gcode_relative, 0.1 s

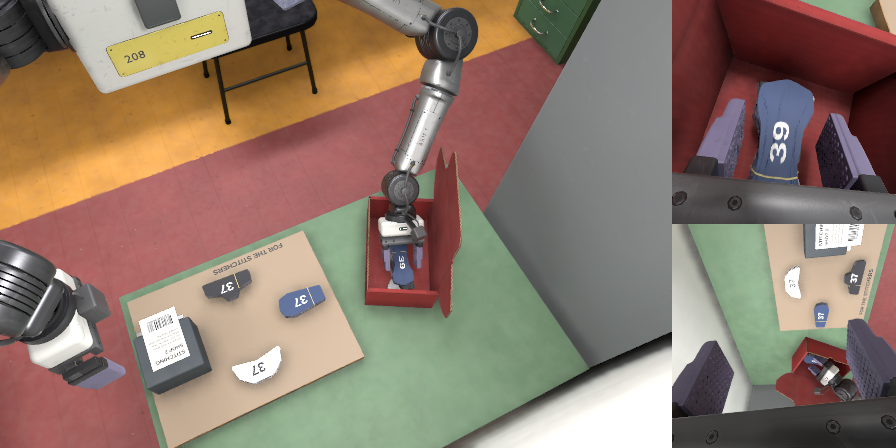R 569 -241 501, 5 6 -100, -100 -6 -6, 94. L 510 291 66, 69 -27 -67, -36 -93 0, 60. Base. Camera 840 -42 1108, -41 21 -89, 44 90 0

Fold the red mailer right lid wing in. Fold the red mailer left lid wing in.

T1 G91 G1 X0.6 Y3.9 Z-6.0 A0.5 B0.0 C4.0 S74.0
T2 G91 G1 X-1.0 Y-0.1 Z11.0
